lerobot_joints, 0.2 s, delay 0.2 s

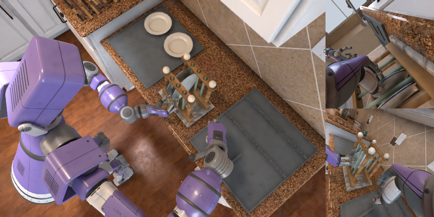R joints 78 87 -51 100 113 -49 -34, 497 -380 227, 14 10 -98, 79 59 17, 33, tips 15 23 124, 23 71 126, 6 71 125, -10 40 66. L joints 72 11 -92 100 -45 -62 0, 514 -139 138, 99 15 0, -15 99 4, 13, tips 15 -33 124, 24 -60 125, 6 -61 125, -10 -40 66. Torso joints 418. Base. Camera 249 -430 1118, 19 27 -94, 74 -67 -5
{"right_j1.pos": 78.4, "right_j2.pos": 87.3, "right_j3.pos": -50.6, "right_j4.pos": 99.5, "right_j5.pos": 112.5, "right_j6.pos": -49.2, "right_j7.pos": -33.8, "right_grip.pos": 34, "right_thumb_x.pos": 15.2, "right_thumb_y.pos": 22.8, "right_thumb_z.pos": 124.1, "right_index_x.pos": 23.4, "right_index_y.pos": 70.5, "right_index_z.pos": 125.7, "right_middle_x.pos": 6.5, "right_middle_y.pos": 71.0, "right_middle_z.pos": 125.1, "right_ring_x.pos": -9.8, "right_ring_y.pos": 40.2, "right_ring_z.pos": 65.7, "left_j1.pos": 72.2, "left_j2.pos": 10.8, "left_j3.pos": -91.5, "left_j4.pos": 100.0, "left_j5.pos": -44.9, "left_j6.pos": -62.1, "left_j7.pos": -0.5, "left_grip.pos": 13, "left_thumb_x.pos": 14.8, "left_thumb_y.pos": -32.6, "left_thumb_z.pos": 124.1, "left_index_x.pos": 23.7, "left_index_y.pos": -60.3, "left_index_z.pos": 125.3, "left_middle_x.pos": 6.0, "left_middle_y.pos": -60.8, "left_middle_z.pos": 124.9, "left_ring_x.pos": -9.7, "left_ring_y.pos": -39.9, "left_ring_z.pos": 65.7, "t1.pos": 418.0, "forward.pos": 0.0, "left.pos": 0.0, "turn_left.pos": 0.0}

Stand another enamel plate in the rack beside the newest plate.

{"right_j1.pos": 78.4, "right_j2.pos": 87.3, "right_j3.pos": -50.5, "right_j4.pos": 99.6, "right_j5.pos": 112.4, "right_j6.pos": -49.3, "right_j7.pos": -33.7, "right_grip.pos": 35, "right_thumb_x.pos": 15.3, "right_thumb_y.pos": 22.6, "right_thumb_z.pos": 124.1, "right_index_x.pos": 23.4, "right_index_y.pos": 70.5, "right_index_z.pos": 125.7, "right_middle_x.pos": 6.5, "right_middle_y.pos": 71.0, "right_middle_z.pos": 125.1, "right_ring_x.pos": -9.8, "right_ring_y.pos": 40.2, "right_ring_z.pos": 65.8, "left_j1.pos": 69.7, "left_j2.pos": 11.3, "left_j3.pos": -93.3, "left_j4.pos": 105.7, "left_j5.pos": -46.8, "left_j6.pos": -68.1, "left_j7.pos": -1.2, "left_grip.pos": 17, "left_thumb_x.pos": 14.8, "left_thumb_y.pos": -29.8, "left_thumb_z.pos": 124.1, "left_index_x.pos": 23.6, "left_index_y.pos": -63.3, "left_index_z.pos": 125.2, "left_middle_x.pos": 6.0, "left_middle_y.pos": -63.9, "left_middle_z.pos": 124.9, "left_ring_x.pos": -9.8, "left_ring_y.pos": -39.9, "left_ring_z.pos": 65.8, "t1.pos": 417.9, "forward.pos": 0.0, "left.pos": -0.2, "turn_left.pos": 0.0}
